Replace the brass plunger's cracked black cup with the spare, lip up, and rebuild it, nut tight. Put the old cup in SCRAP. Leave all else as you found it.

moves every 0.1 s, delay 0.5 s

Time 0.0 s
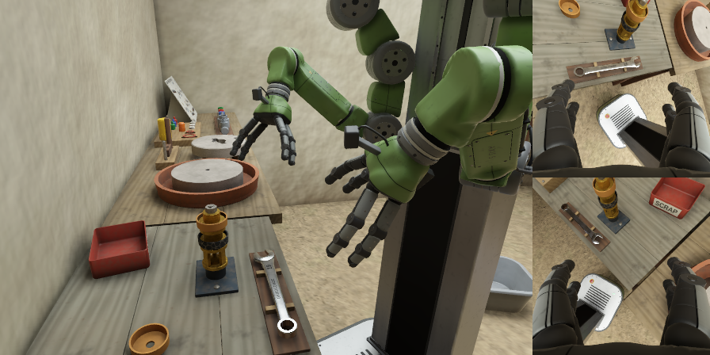C521 R496562444475582448416509554126t518426647i518574647m482574647r482426647e576553472 L529562366452580535512466593126t518574647i518426647m482426647r482574647e602551393

hold
B498495498
B492484492
R500500502 L500499502 B485469485
B479458480
B477452477
B477454478
B481461482
B488475488
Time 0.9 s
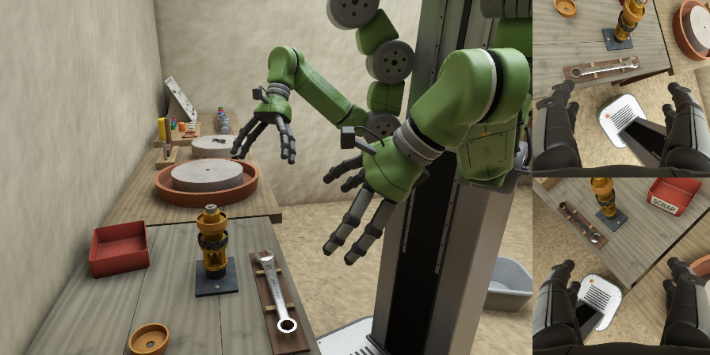C521 R496562448475582449417508555126t518426647i518574647m482574647r482426647e576553475 L528562369452580537513465593126t518574647i518426647m482426647r482574647e602551396

hold
hold
hold
hold
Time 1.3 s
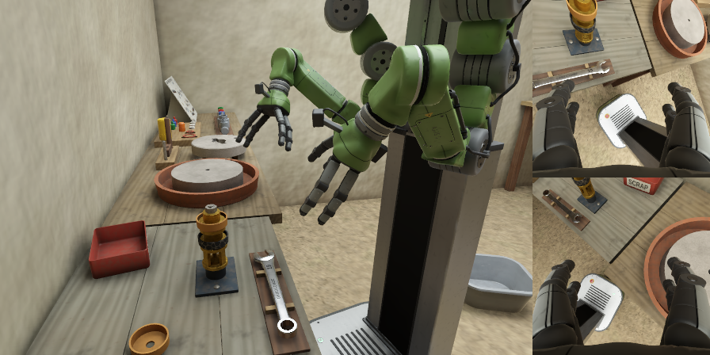C521 R497562479472582450421509560126t518426647i518574647m482574647r482426647e578553496 L523561398455580539519467592126t518574647i518426647m482426647r482574647e599551416

hold
hold
hold
hold
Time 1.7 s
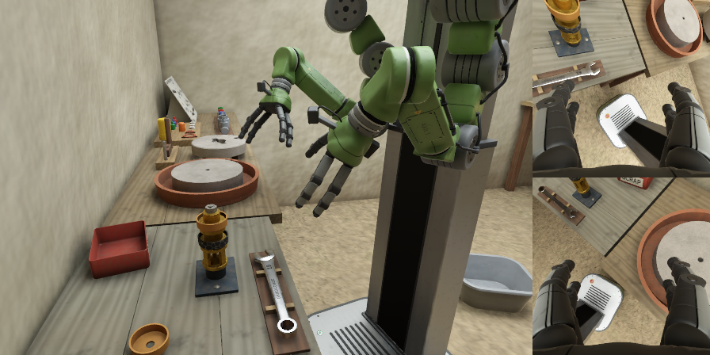C521 R498562483471582451421509561126t518426647i518574647m482574647r482426647e579553504 L523562402455580540520466592126t518574647i518426647m482426647r482574647e598551423

hold
hold
L492499496496504499500t500499500i500501500m500501500r500499500
L482498495491508499500t500493500i500507500m500507500r500493500
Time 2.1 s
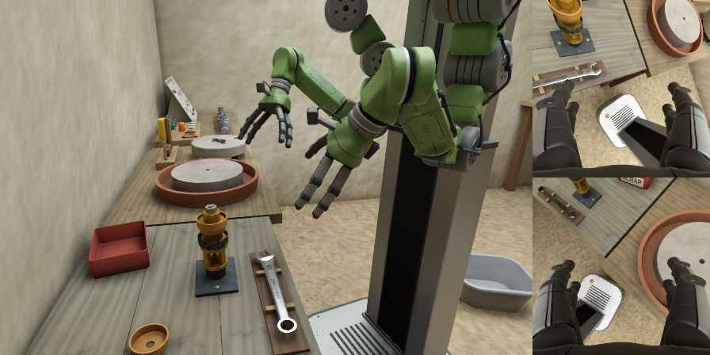C521 R497562483471582451421509561126t518426647i518574647m482574647r482426647e579553504 L522562402455580540521466592126t518574647i518426647m482426647r482574647e598551422

L475497493486516501500t500488500i500512500m500512500r500488500
L472496491483523502500t500489500i500512500m500512500r500488500
L471496490482527503500t500491500i500511500m500511500r500489500
L471496490482528503500t500494500i500511500m500511500r500489500
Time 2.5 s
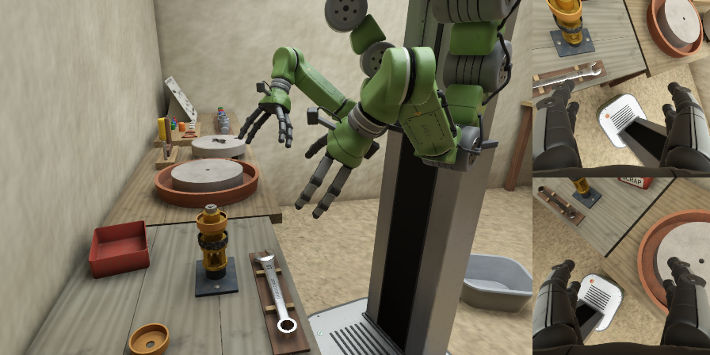C521 R497562483471582451421509561126t518426647i518574647m482574647r482426647e579553504 L522562401456580540521466592126t518574647i518426647m482426647r482574647e598551423

L472496491483529503500t500495500i500511500m500511500r500489500
Re500501500 L472496491483530502500t500495500i500504500m500504500r500496500e474475490
Re500502500 L472496491484530501500t500493500i500504500m500504500r500496500e474474492
L472496491485530500500t500498500i500501500m500501500r500499500
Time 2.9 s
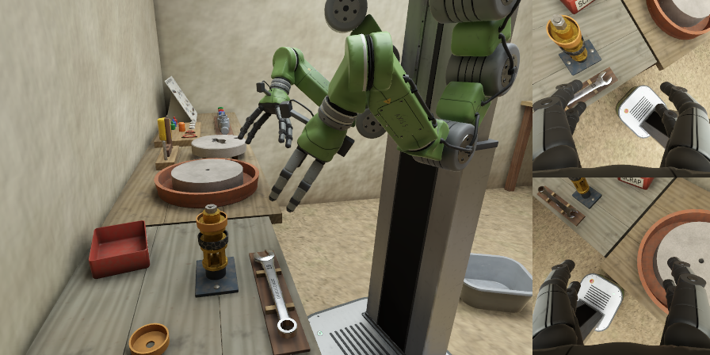C521 R497562483471582451421509561126t518426647i518574647m482574647r482426647e579553504 L512561398465588533545485588107t518562647i518438647m482438647r482562647e590548415

L472497491486531499500t500494500i500518499m500518499r500482499
L471497491487531499500t500501500i500501500m500501500r500499500
L471497491488532498500t500498500i500501500m500501500r500499500
L472497490488532497500t500499500i500493500m500493500r500507500
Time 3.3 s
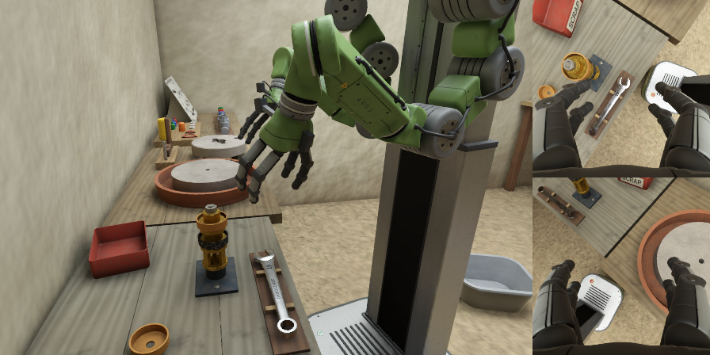C521 R497562483471582451421509561126t518426647i518574647m482574647r482426647e579553504 L500560394475594524578505562091t518555647i518448647m482448647r482552647e578539409

L472496491489531496500
L473496491491529496500
L476497492493522495500
L481498494494514496500
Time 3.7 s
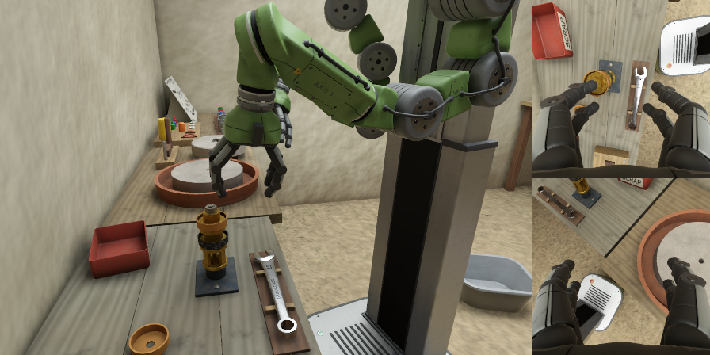C521 R497562483471582451421509561126t518426647i518574647m482574647r482426647e579553504 L488559389486598514597511520079t518551647i518456647m482456647r482544647e565529406

L489498496496506498500
hold
hold
hold
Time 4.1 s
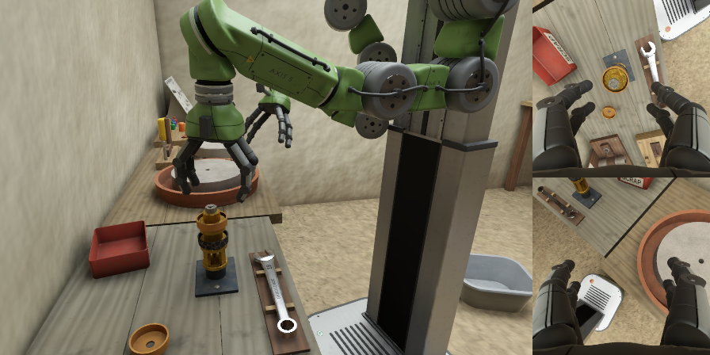C521 R497562483471582451421509561126t518426647i518574647m482574647r482426647e579553504 L476558385497600504597504475082t518550647i518451647m482451647r482549647e551519404

hold
hold
L501500501
hold
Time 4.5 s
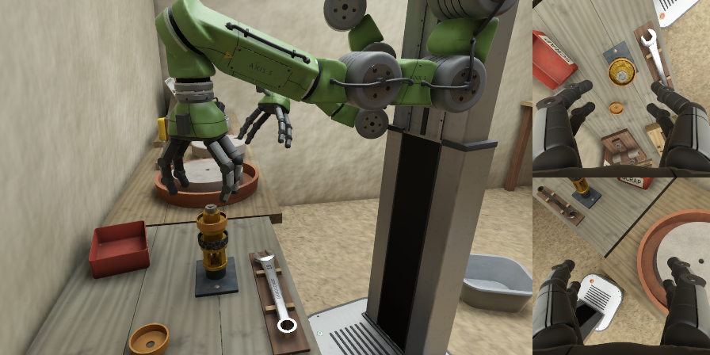C521 R497562483471582451421509561126t518426647i518574647m482574647r482426647e579553504 L472558383500600500594500467082t518550647i518451647m482451647r482549647e544515403

hold
hold
L501506500t500493500i500505500m500505500r500495500
L501514500500501500500t500488500i500511500m500511500r500489500
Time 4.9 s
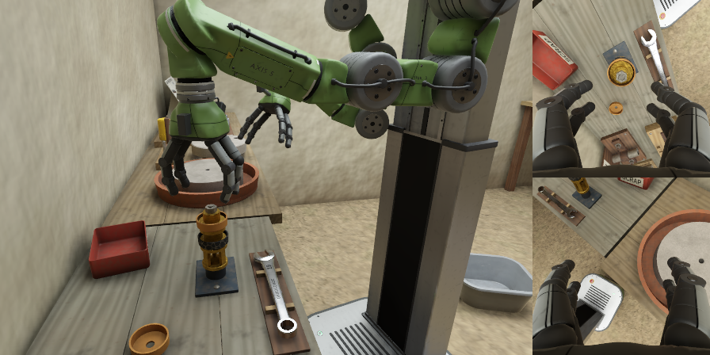C521 R497562483471582451421509561126t518426647i518574647m482574647r482426647e579553504 L472558383500600500594500467082t518550647i518451647m482451647r482549647e544515403

L501520500t500488500i500512500m500512500r500488500
L501520501t500491500i500512500m500512500r500488500
L501517501t500490500i500512500m500512500r500488500
L501512501t500488500i500512500m500512500r500488500
Lt500488500i500512500m500512500r500488500
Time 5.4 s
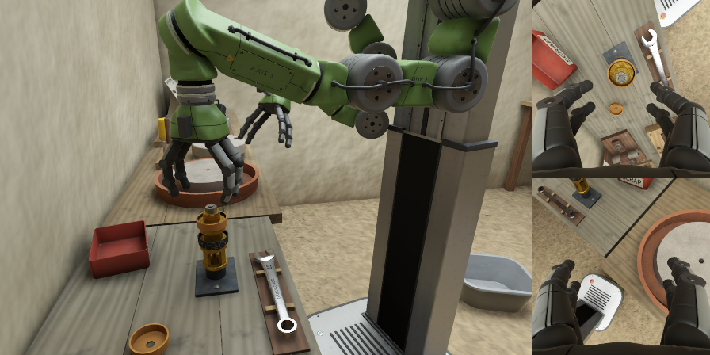C521 R497562483471582451421509561126t518426647i518574647m482574647r482426647e579553504 L472560384500600500594500467077t518546647i518453647m482453647r482547647e544516403

L501501500t500487500i500512500m500512500r500488500
L501500500500501500500t500487500i500512500m500512500r500488500
Re499501500 Lt500494500e500496500
Lt500494498i500508498m500508498r500492498
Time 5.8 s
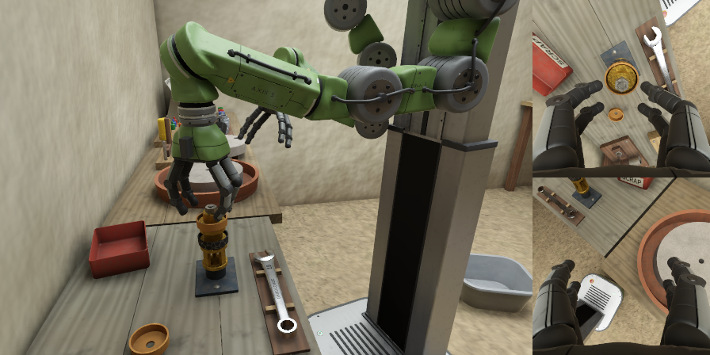C521 R497562483471582451421509561126t518426647i518574647m482574647r482426647e579553504 L472567384500600500594500466049t518533647i518468647m482468647r482532647e545521404

Lt500491496i500511496m500510496r500490496
L501500500500498500500t500490497i500512496m500510496r500490496
L503500499500488500500t500490497i500513496m500509497r500491497
L505500499500476500500i500514495m500506498r500494498
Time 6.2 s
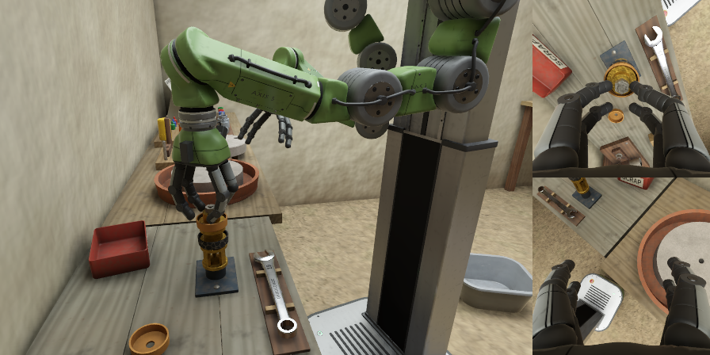C521 R497562483471582451421509561126t518426647i518574647m482574647r482426647e579553504 L472568384500600500594500465021t518518648i518481647m482481647r482519647e545522404

L506500500500465500500t500489496i500516494m500505498r500495498
L507500500500458500500t500488495i500517493m500506497r500494497
L507500502500456500500i500518493m500507497r500493497
L507500502500456500500t501487494i500519492m500508496r500492496
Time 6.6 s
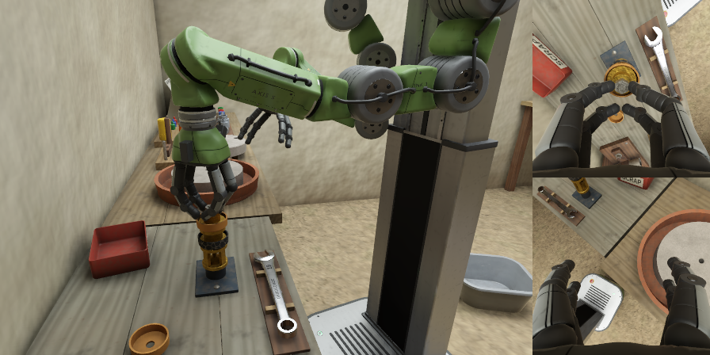C521 R497562483471582451421509561126t518426647i518574647m482574647r482426647e579553504 L472568384500600500594500466016t518516647i518483647m482491644r482509644e545521404

L507500503500456500500t501486494i500520491m500509496r500491496
L506500504500456500500t500489496i500516494m500507497r500493497
L505500505500461499500t500496499i500505498m500502499r500498499
L504500504500469499500t500501500i500499500m500499500r500501500
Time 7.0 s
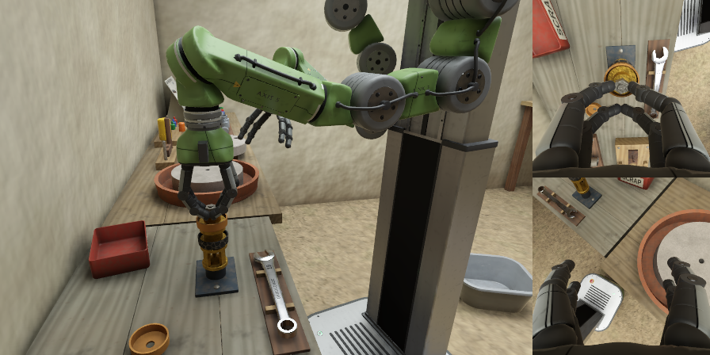C521 R497562483471582451421509561126t518426647i518574647m482574647r482426647e578554504 L475568384500600501598500518015t518515647i518484647m482494643r482506643e546524404

L502500503500482500500t500502500i500499500m500498500r500502500
L501501501500493500500t500502500i500498500m500498500r500502500
Lt500503500i500497500m500498500r500502500
L501500500t500506500i500494500m500493501r500507501
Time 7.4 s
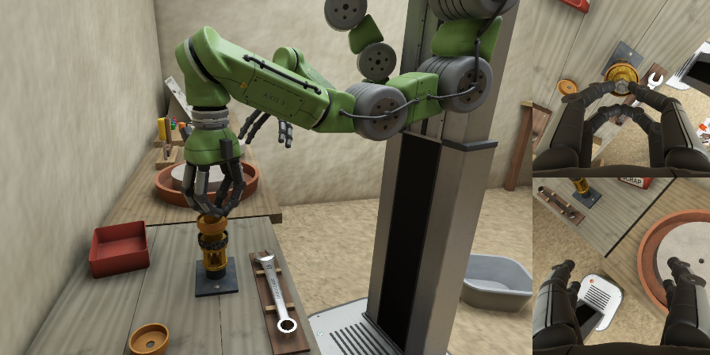C521 R497562483471582451421509561126t518426647i518574647m482574647r482426647e578554504 L477568385499600500569500573015t518515647i518484647m482494643r482506643e548529404

Lt500506500i500495500m500490502r500510502
Lt500505500i500498500m500490503r500510503
L501499500500501500500t500501500m500493502r500507502
L500499499500510500500t500499500m500495502r500505502
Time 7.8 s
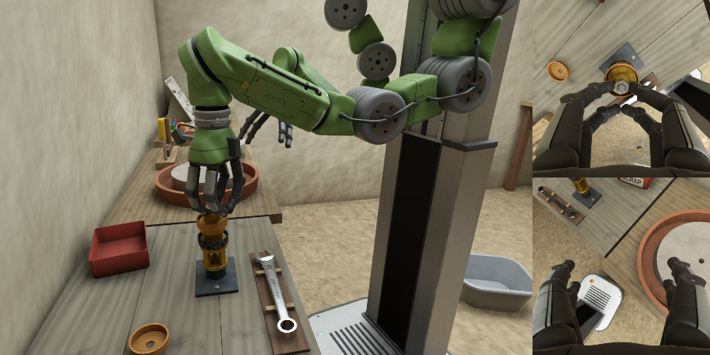C521 R497562483471582451421509561126t518426647i518574647m482574647r482426647e578554504 L478568386500600500550500586018t518517647i518483647m482492643r482508643e548530405

L499499498500522500500
L497499496500537500500
L495499495500549501500
L493499496500555501500
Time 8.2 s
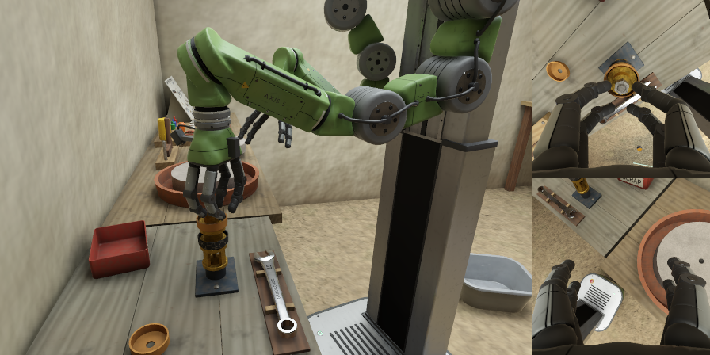C521 R497562483471582451421509561126t518426647i518574647m482574647r482426647e578554504 L478568386500600500551500586029t518523647i518478647m482482645r482518645e548530405

L492499498500556500500
L492499500499557500500
L493499502500557501500
L494500503500557501500
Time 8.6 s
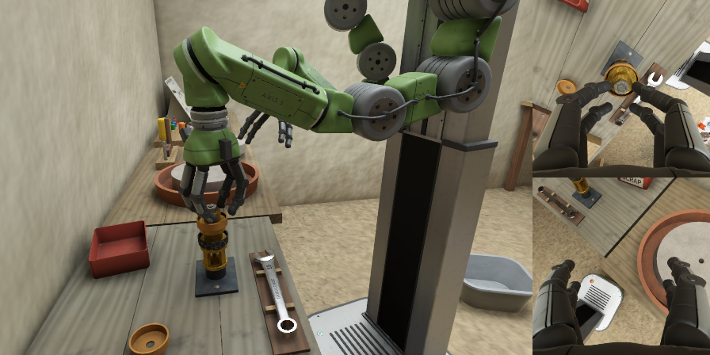C521 R497562483471582451421509561126t518426647i518574647m482574647r482426647e579553504 L477568385500600500574499567027t518522647i518478647m482479647r482521647e547529404

L494499504500557500500
L494499506500557500500
L495499507500557501500
L498500508500556500500
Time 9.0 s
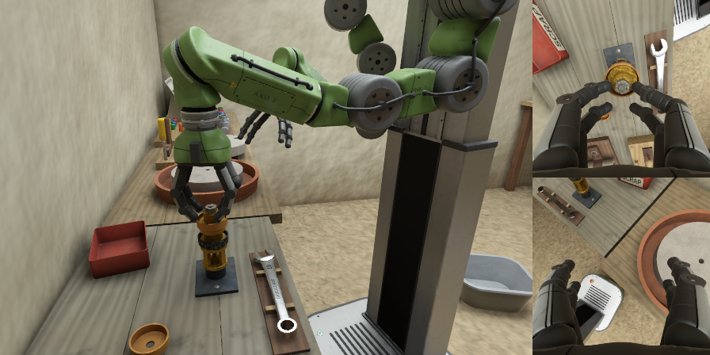C521 R497562483471582451421509561126t518426647i518574647m482574647r482426647e579553504 L473568384500600500599500483027t518522647i518478647m482479647r482521647e545524403

L500499509500557500500
L501499509500557500500
L503500509500557501500
L504499508500557501500
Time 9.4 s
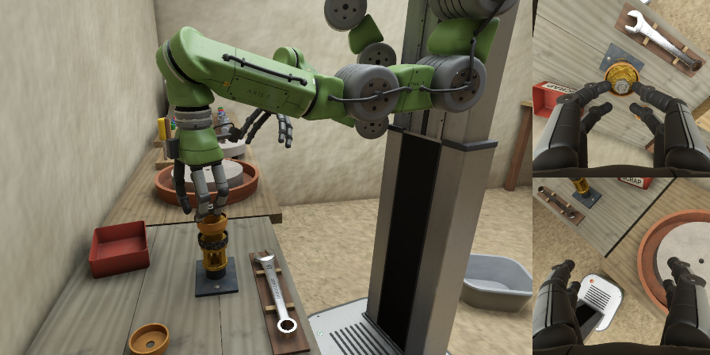C521 R497562483471582451421509561126t518426647i518574647m482574647r482426647e579553504 L470568385500600500563500422027t518522647i518479647m482479647r482521647e543520404

L506499507500557500500
L508499506500557500500
L509499505500557500500
L509499503500557500500e508499502
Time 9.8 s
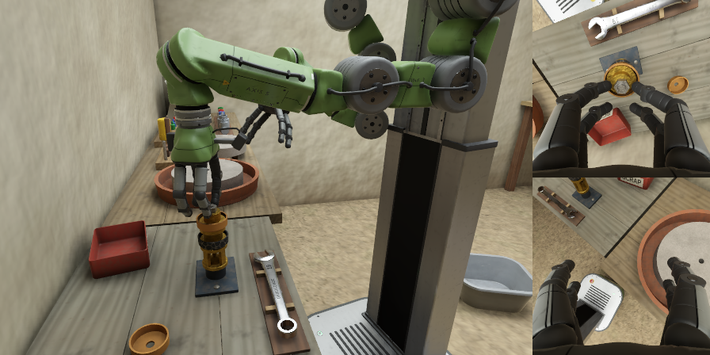C521 R497562483471582451421509561126t518426647i518574647m482574647r482426647e579553504 L469569389500600500476500403027t518522647i518479647m482479647r482521647e544517405

L509500501500557500500e507503501
L509500499500557500500e507505501
L509499498500557500500e507503500
L509499496500557500500e506503499
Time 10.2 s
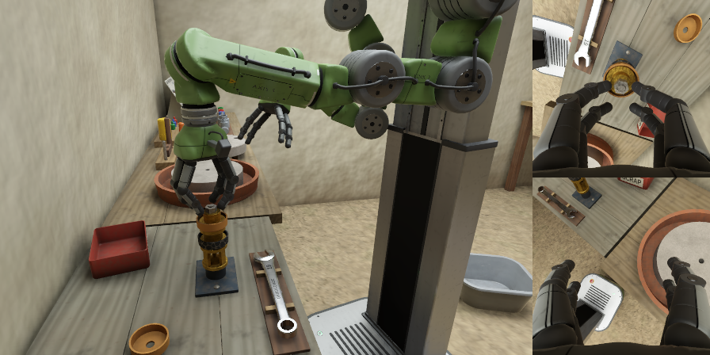C521 R497562483471582451421509561126t518426647i518574647m482574647r482426647e579553504 L472568392500600500412500452027t518522647i518479647m482479647r482521647e546514407

L508499495500556500500t500498500i500502500m500502500r500498500e505504499
L506500495500548500500t500495500i500505500m500505500r500495500e503503498
L504499496500537500500i500505500e502501498
L503500497500522500500t500495500i500505500m500505500r500495500e501500499
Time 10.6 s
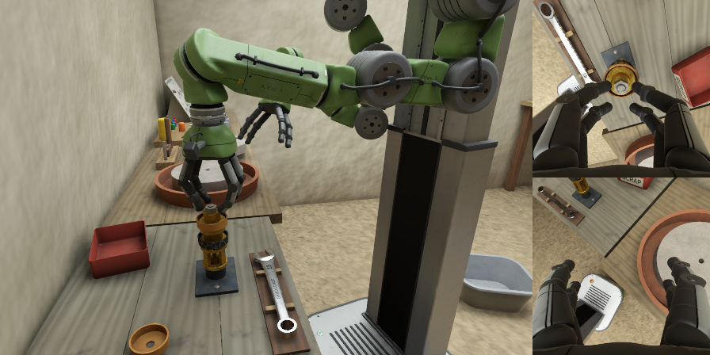C521 R497562483471582451421509561126t518426647i518574647m482574647r482426647e578554504 L475568392500600500405500532027t518522647i518479647m482479647r482521647e550515408

Lt500495500i500505500m500505500r500495500
L500500501500492500500t501495500i500505500
L499500504500478500500t501495498i500508497m500507497r500493497
L497501505500462500500t500490495i500516493m500514493r500486493
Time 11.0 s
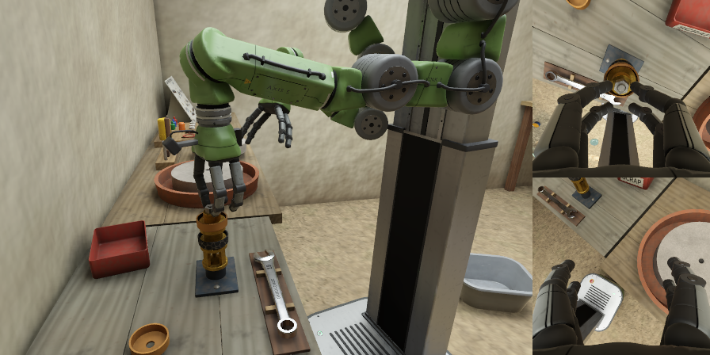C521 R497562483471582451421509561126t518426647i518574647m482574647r482426647e578554504 L478568390500600500451500587022t518519647i518481647m482481647r482518647e552516407

L496501506500450500500t500485493i500523489m500519490r500481490
Re503496499 L494500506500444500500t500485493i500523489
L493500505501442500500t500484493i500524489m500514494r500486494
L493500503501442500500
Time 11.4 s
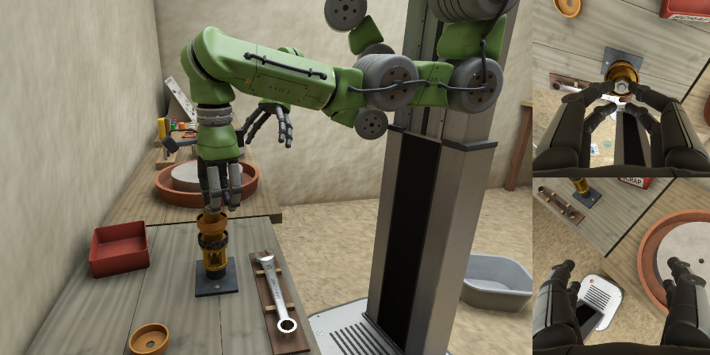C521 R497562483471582451421509561126t518426647i518574647m482574647r482426647e578554504 L478568390500600500455500589016t518516647i518484647m482487647r482513647e552516407

L492500501500443500500t500484493
L492500499500443500500
L493500498500443500500
L493500496500443501500
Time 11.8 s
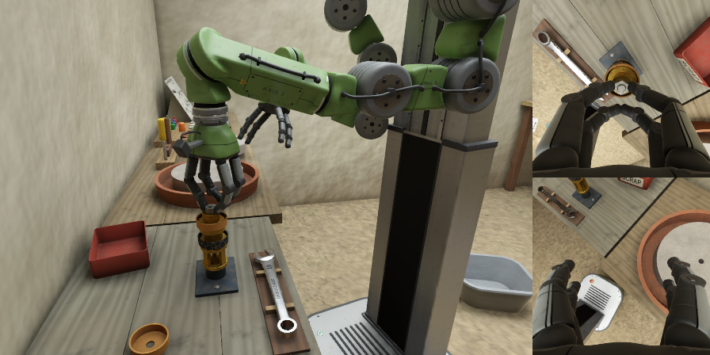C521 R497562483471582451421509561126t518426647i518574647m482574647r482426647e578554504 L475568392500600500408500539015t518515646i518484647m482494643r482506643e550519408

L494500494500443501500
L496500493500443501500
L497500492500443500500
L499500492500442500500
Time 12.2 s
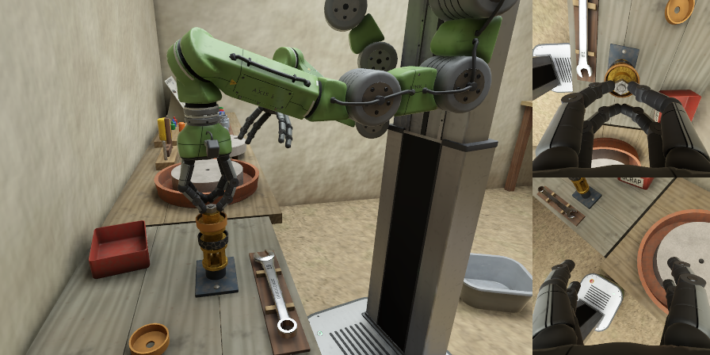C521 R497562483471582451421509561126t518426647i518574647m482574647r482426647e579553504 L472568392501600500409501459015t518515646i518484647m482495643r482505643e546522407

L501500492500443501500
L503500492500443501500
L504500492500443500500
L506500493500443500500
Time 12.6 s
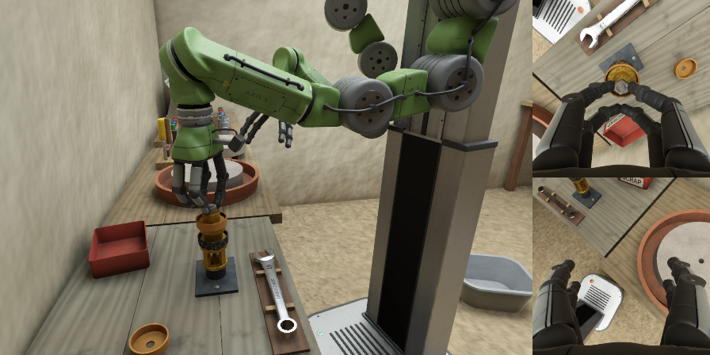C521 R497562483471582451421509561126t518426647i518574647m482574647r482426647e579553504 L470568390500600500458500409015t518515646i518484647m482495643r482505643e542526406

L507500495499443500500
L508500496499443500500
L509500498500443500500
L510501499500442500500
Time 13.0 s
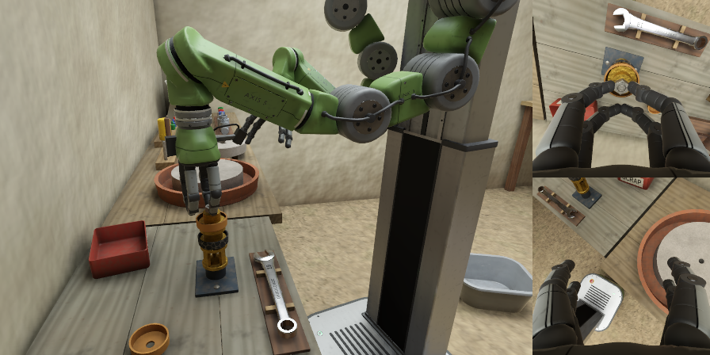C521 R497562483471582451421509561126t518426647i518574647m482574647r482426647e579553504 L470568386500600501548501412015t518515646i518484647m482495643r482505643e541529404

L509501501500443500500
L509500503500443499500
L508500505500443499500t500486494i500521491m500512494r500488494
L506501505500452500500t500494498i500509497m500505498r500495498
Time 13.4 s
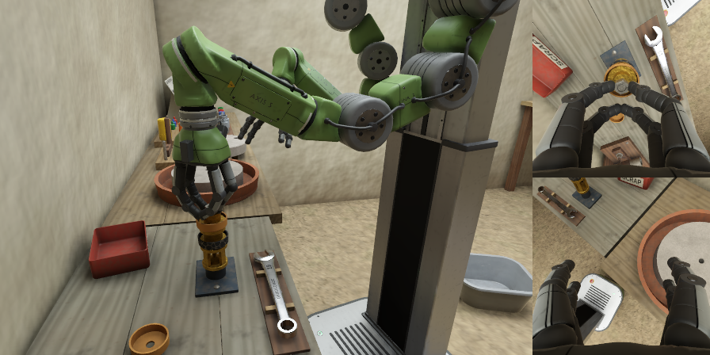C521 R497562483471582451421509561126t518426647i518574647m482574647r482426647e579553504 L472568384500600500594500465015t518515646i518484647m482495643r482505643e542533403

L505501505500463500500t500501500i500499500m500499500r500501500
L503500503500478500500
L502501501500491500500t500502500i500498500m500498500r500502500
L501500500500498500500t500502500i500497500m500498500r500502500
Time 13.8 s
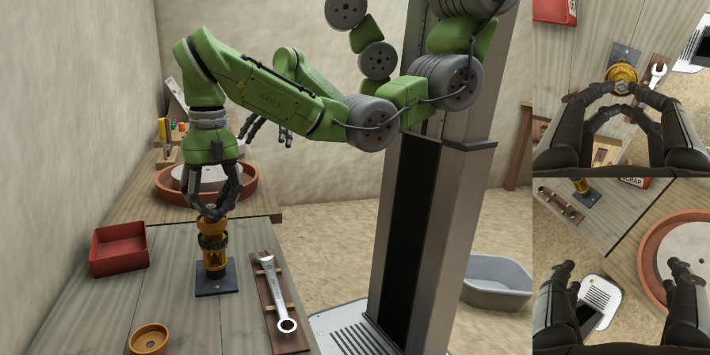C521 R497562483471582451421509561126t518426647i518574647m482574647r482426647e579553504 L476568384500600500584500554015t518515646i518484647m482495643r482505643e545534403

L501500500t500505500i500495500m500495500r500505500
Lt500507500i500495500m500490502r500510502
Lt501507500i500497500m500489502r500511502
Lt501503500i500499500m500491502r500509502
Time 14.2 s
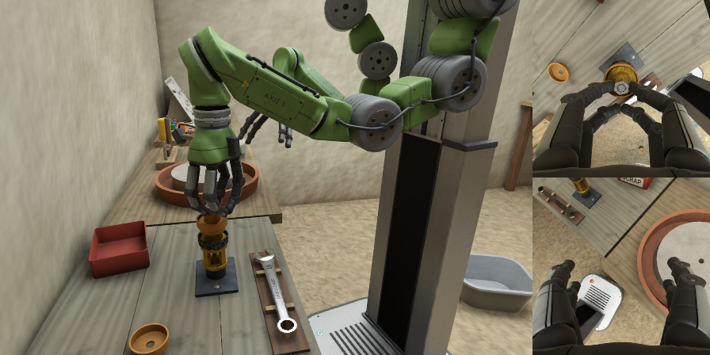C521 R497562483471582451421509561126t518426647i518574647m482574647r482426647e579553504 L477568386500600500552500585017t518516646i518483647m482493644r482507644e547534404

L501499499500508500500t500499500
Re500501500 L500499498500519500500t500497500m500497501r500503501e500491499
Re499502500 L497499496500534500500e500485499
Re499502500 L495499496500547500500e498484498
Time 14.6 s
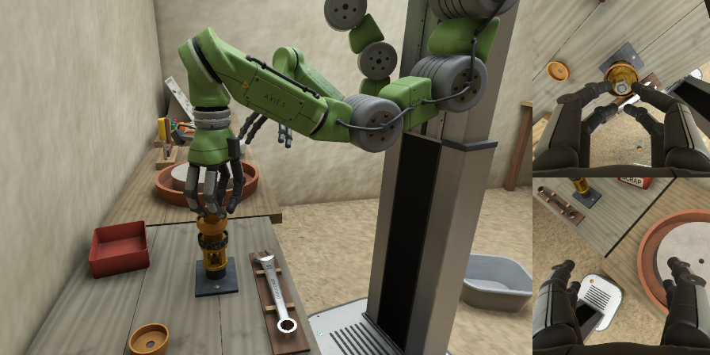C521 R497562483471582451421509561126t518426647i518574647m482574647r482426647e579553504 L477568386500600500551500586028t518522646i518479647m482486645r482514645e547534404

Re499502500 L494500496500555500500e497487498
Re499502500 L493499497500557501500r500501500e496488499
L492499499500557501500
L492499501500557500500
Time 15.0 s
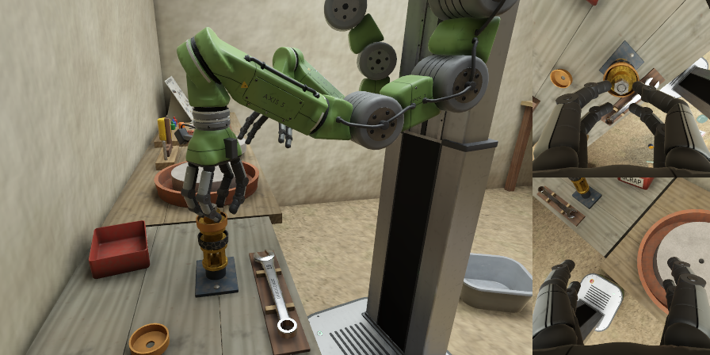C521 R497562483471582451421509561126t518426647i518574647m482574647r482426647e579553504 L477568385500600500561500579029t518523646i518478647m482480646r482520646e547533404

L493499503500557500500
L493499505500558501500
L494499506500558501500
L496499507500557500500
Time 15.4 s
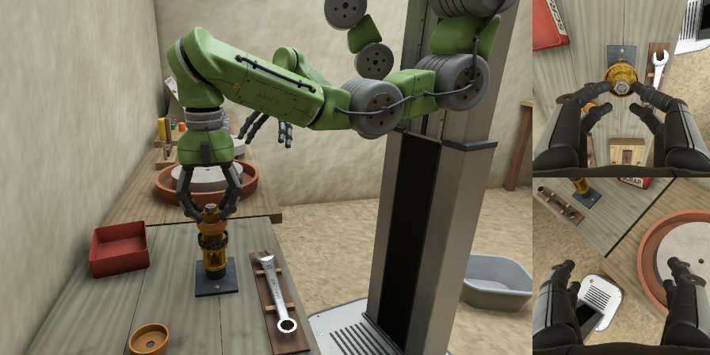C521 R497562483471582451421509561126t518426647i518574647m482574647r482426647e578554504 L474568383500600500600500507028t519522646i518478647m482479647r482521647e546526404

Re499501500 L498499508500557500500e499487503
Re499502500 L499499509500557501500e501488504
Re499502500 L501499509500557501500e503490504
Re499502500 L502500509500558500500e503494504
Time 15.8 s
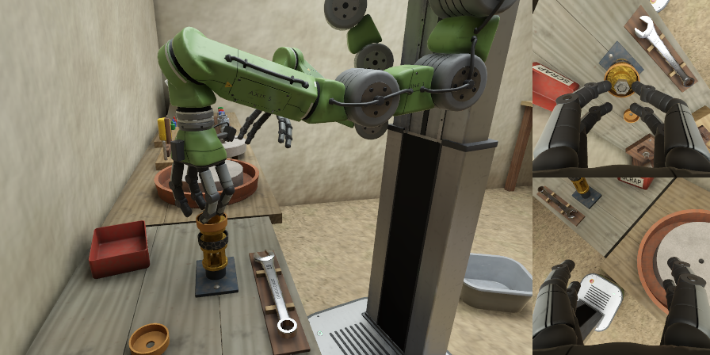C521 R497562483471582451421509561126t518426647i518574647m482574647r482426647e578554504 L471568385500600500572500431028t519522646i518478647m482479647r482522647e544522404

L504499508500557500500
L506499507500557500500
L508499506500558500500
L508499505500557501500
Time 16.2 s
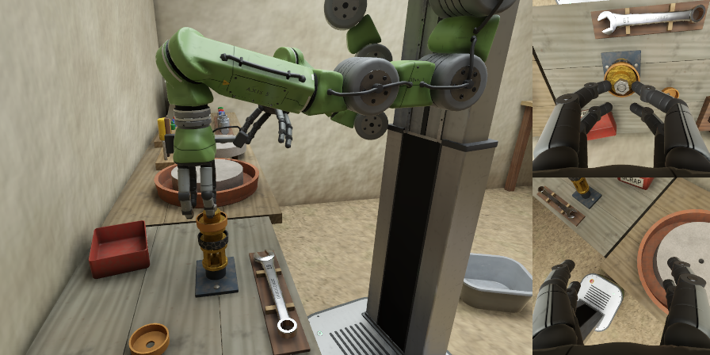C521 R497562483471582451421509561126t518426647i518574647m482574647r482426647e578554504 L469568388500600500498500400027t519522646i518478647m482479647r482522647e543517405

L509500504500557501500
L510500502500557500500e508500502
L510499499500558500500e506506500
L509499497500557500500e506505500
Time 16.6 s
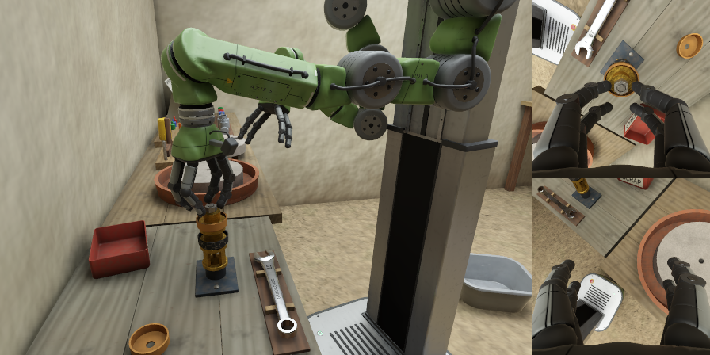C521 R497562483471582451421509561126t518426647i518574647m482574647r482426647e578554504 L471568391500600500425500434027t519522646i518478647m482479647r482522647e545515407

L509500496500557500500e506502499
L508499495500557500500i500501500e505503499
L506500495500551500500t500495500i500506500m500505500r500495500e503502498
L504499495500541500500t500490500e501502498
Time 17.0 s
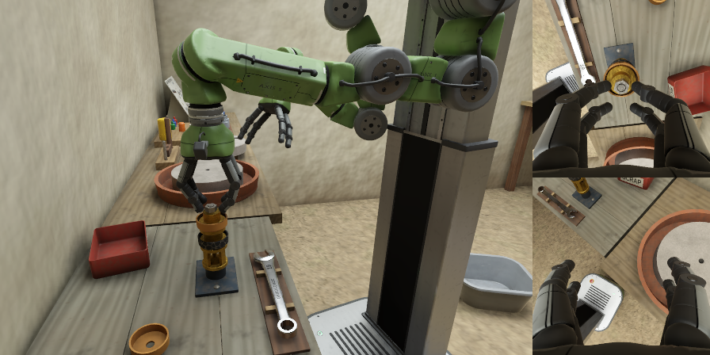C521 R497562483471582451421509561126t518426647i518574647m482574647r482426647e578554504 L474568393500600500401500510027t519522646i518478647m482479647r482522647e549513408

L503499497500526500500t500496500i500506500m500505500e500503499
L502500499t500496500i500500499m500505500r500495500
L501501501500495500500t500501500m500505500r500495500
L500500503500481500500t500499500i500502500m500501500r500499500
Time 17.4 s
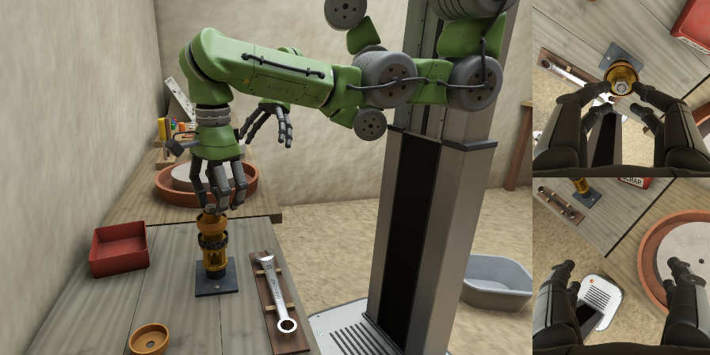C521 R497562483471582451421509561126t518426647i518574647m482574647r482426647e578555504 L477568391500600500440500580027t519521646i518478647m482479647r482522647e552515408

L498500504500466500500t500493498i500512497m500508497r500492497
L496500505500452500500t500487495i500520493m500516493r500485493
L494501505500444500500t500483493i500525489m500520490r500480490e493505501
L493501505500442500500e492505501
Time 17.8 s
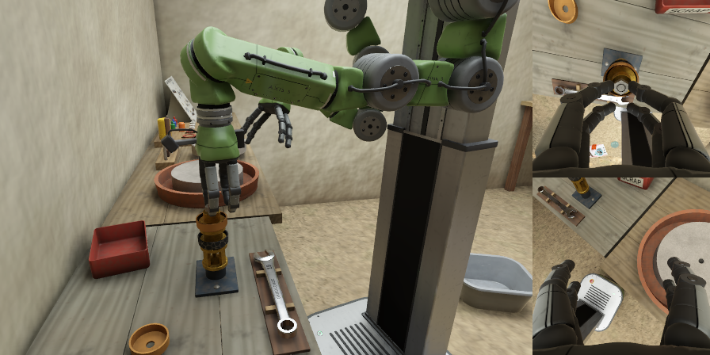C521 R497562483471582451421509561126t518426647i518574647m482574647r482426647e577555504 L478568390500600500466500594017t519516647i518482647m482485647r482516647e552516407

L493500504500443500500t500483492i500526488m500513493
L493500503501443500500r500487494
L492500501501442500500
L492500499501442500500
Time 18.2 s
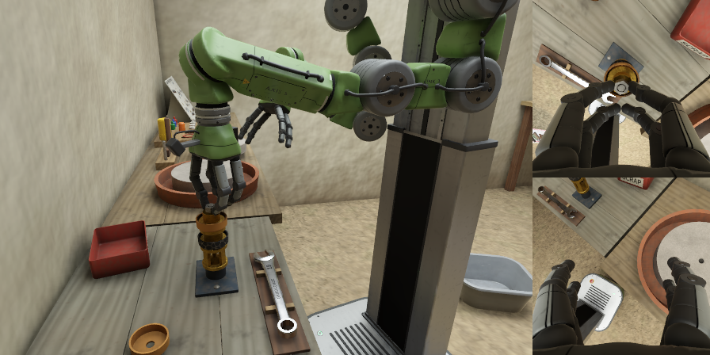C521 R497562483471582451421509561126t518426647i518574647m482574647r482426647e577555504 L476568391500600500422500563016t518515647i518484647m482494643r482507643e551518407

L493500498500442500500
L494500496500443501500
L495500495500442501500
L496500494500442501500
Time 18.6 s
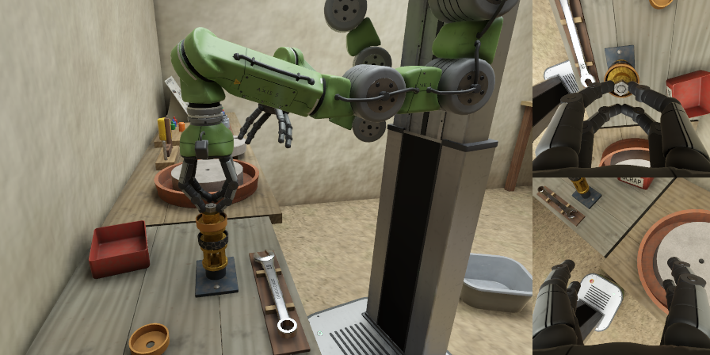C521 R497562483471582451421509561126t518426647i518574647m482574647r482426647e577556504 L473568392500600500401500485015t518515647i518484647m482495643r482506643e548521407

L497500493500443500500
L499500492500443500500
L501500492500442501500
L503500492500442501500e502506497
